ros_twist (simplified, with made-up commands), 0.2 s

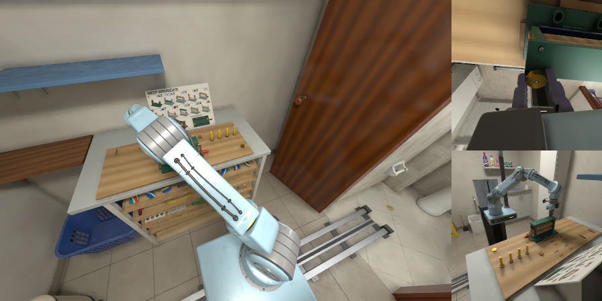R 630 304 1011, 0 0 -100, 33 -94 0, 28. Base. Camera 16 156 1545, 65 -25 -72, -35 -94 0

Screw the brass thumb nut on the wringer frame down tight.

twist: {linear: {x: 0.000, y: 0.000, z: 0.000}, angular: {x: 0.01, y: 0.01, z: 0.06}}
gripper: {position: 0.019}
cmd_vel: {linear: {x: 0.000, y: 0.000}, angular: {z: 0.00}}
